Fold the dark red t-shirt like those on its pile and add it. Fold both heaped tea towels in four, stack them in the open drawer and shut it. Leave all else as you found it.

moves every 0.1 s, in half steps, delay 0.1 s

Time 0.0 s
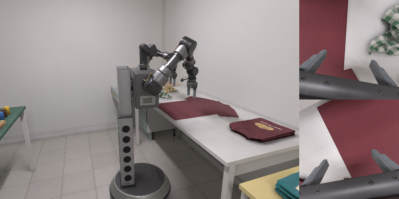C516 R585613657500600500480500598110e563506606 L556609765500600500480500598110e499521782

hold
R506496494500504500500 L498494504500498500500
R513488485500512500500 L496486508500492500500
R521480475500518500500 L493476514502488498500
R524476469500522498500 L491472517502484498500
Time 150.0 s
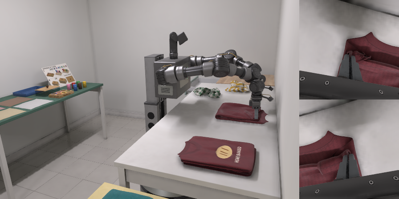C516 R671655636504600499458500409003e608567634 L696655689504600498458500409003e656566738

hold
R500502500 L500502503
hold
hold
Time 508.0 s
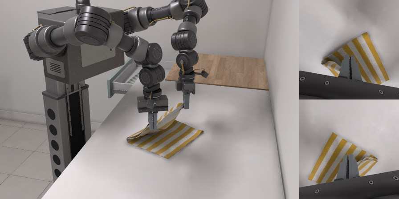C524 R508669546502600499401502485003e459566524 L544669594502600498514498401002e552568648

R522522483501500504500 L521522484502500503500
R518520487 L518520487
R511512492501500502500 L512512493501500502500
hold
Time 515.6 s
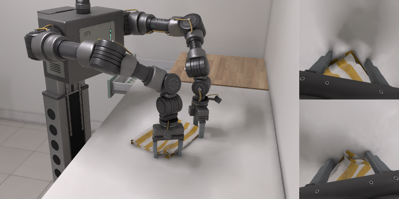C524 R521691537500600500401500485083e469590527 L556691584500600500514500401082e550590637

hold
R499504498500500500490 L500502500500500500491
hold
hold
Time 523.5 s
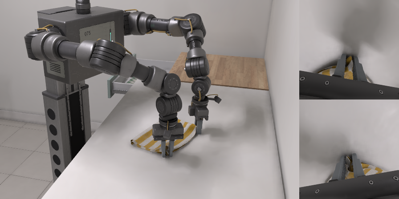C524 R521691537500600500401500485017e469590527 L556691585500600500514500401017e550590637

R500502500500500500493 L500502500500500500492
hold
R500502500500500500497 L500502500
hold
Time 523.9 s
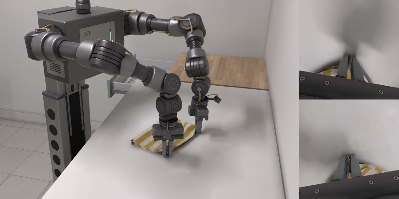C524 R521691537500600500401500485006e468590527 L556691585500600500514500401009e550590637

L500502500500500500495
L500502500500500500495
hold
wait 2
L500502500500500500490
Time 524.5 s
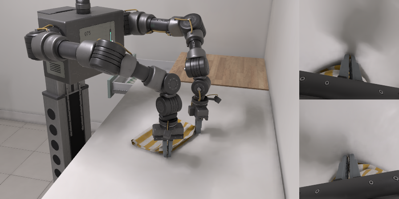C524 R521691537500600500401500485006e468590527 L556691585500600500514500401004e550590637

hold
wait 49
R496486501498500497500 L497486502498500497500
R492470503494500492500 L494470505494500492500
R491456504492500489500 L492454509493500490500
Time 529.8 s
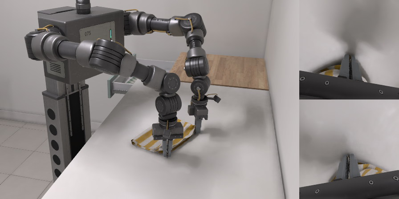C524 R520689538502600499401502485006e467588525 L555689585502600498514498401003e551587639

R489452508492500489500 L488452511492500489500
R488450511493500490500 L491450512492500489500
R487452510493500490495 L491452512492500489500e504456522
R486452511492502489500 L490450513492500489500
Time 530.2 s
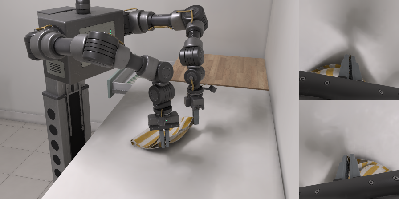C524 R518680540510599493401508485006e463580522 L553679587510599492514491401003e553579645

R484448515490502487500e481454494 L486450515490500487500
R479446518489502486500e480450497 L483448518491502484500
R477446522489504486500 L486446521491504484500
R474446525488506484500 L486446521491506484500
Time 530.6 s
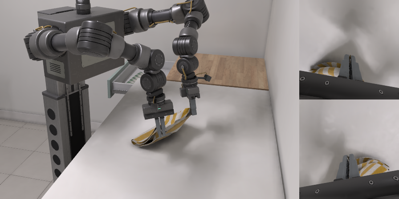C524 R514669543519597486402517486004e459571521 L550669590519597485512483402003e554570650

R473446528489506486500 L484446522489506486500
R472448529490508487500 L484448522490508487500
R471448532490508490500 L486446521492510489500
R470448533490510493500 L488446521493510490500e494454532
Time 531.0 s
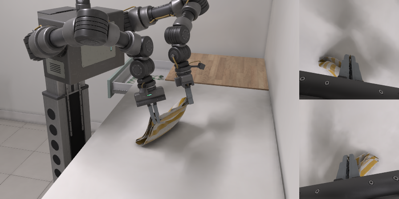C524 R510660548527594479404525489004e457564523 L548660594526594478505476403003e554564655

R470446533492510496500 L490448520492510493500e495456536
R469448536493512498500 L492448519495512496500
R469448538493514498500e504430562 L493450518495514496500
R469450538495516496500e500422573 L493450518495516496500
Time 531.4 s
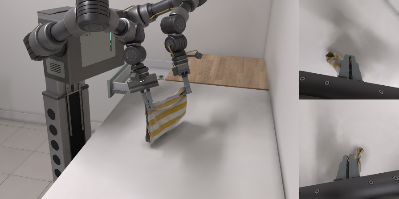C524 R503648556528591471404528496004e459551533 L545648598528591471496471405003e553554664

R467450540495518496500e497428572 L493452518495518496500
R468454541495518496500e498444564 L495452516496518495500
R468456541495520496500e499450566 L495454514496518495500
R470460540496520495500e492446573 L496460511496520495500
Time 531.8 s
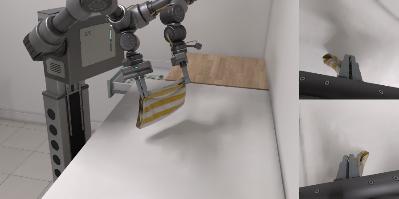C524 R497639564527589464405532506004e458538547 L544639601527589464484467407003e552549673

R470464543496520495500e487442582 L496464508498520494500
R471468544498520497500e486450578 L496466508498520494500
R474470545497520500500 L496468508496520495500
R475472544497520500500 L496472505496520498500
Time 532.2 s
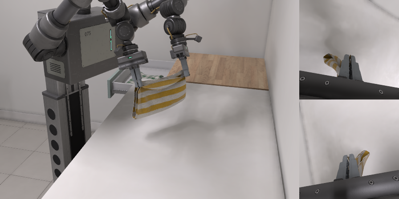C524 R492633572526588459408535517003e457530559 L543632602525588459472466410003e552547679

R477476542498520501500 L498476504497520500500
R478478541500520500500 L498478501500522500500
R480480540500520500500 L498478501499522498500
R479482538498520501500 L496480501499520498500
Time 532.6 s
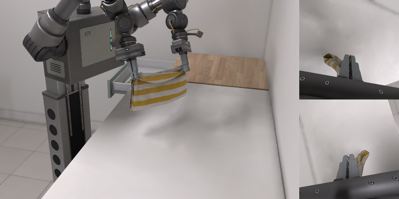C524 R488627581519587454412536530003e455525572 L542627603519587454457465416003e553547688

R481484534498518501500 L497484502497518500500
R488490521500512500500 L498490501
R496496508
hold
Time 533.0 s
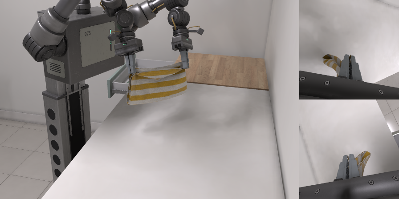C524 R485625586515587452414536537003e455524577 L542625604515586452451464421003e554548692

hold
hold
hold
R498500501 L501500502
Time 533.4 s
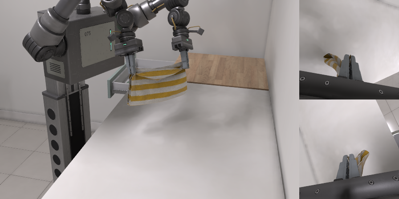C524 R485625586515587453414536538003e455524577 L542625603515586452451464420003e554548692

hold
hold
hold
hold
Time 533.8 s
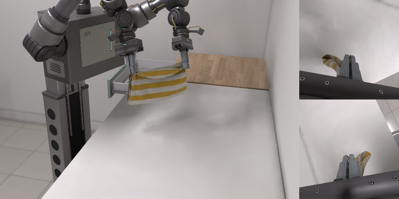C524 R485625586515587453414536538003e455524577 L542625603515586452451464420003e554548692

hold
hold
hold
hold
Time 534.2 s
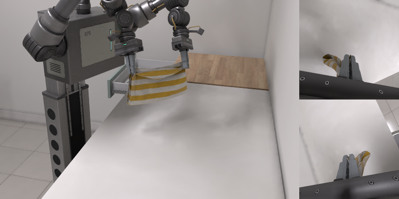C524 R485625586515587453414536537003e455524577 L542625604515586452451464420003e554548692

hold
hold
hold
hold
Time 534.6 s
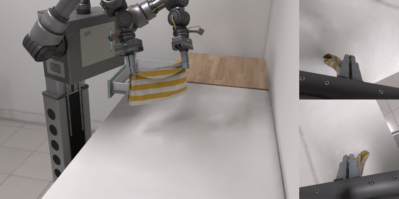C524 R485625586515587453414536538003e455524577 L542625603515586452451464420003e554548692

hold
hold
hold
hold
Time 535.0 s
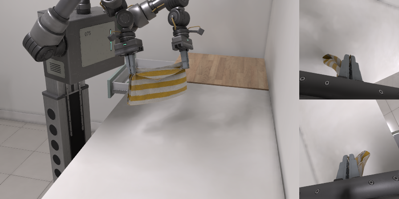C524 R485625586515587453414536538003e455524577 L542625603515586452451464420003e554548692

hold
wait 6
B500500498
B500500490
B500500477
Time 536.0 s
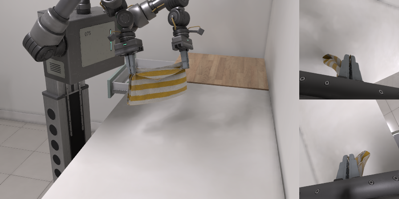C524 R485625586515587453414536538003e454524577 L542625603515586452451464421003e554548690

L500500497 B500500462
R496500495 B500500449
L498500494502502499500 B500500439
B500500431
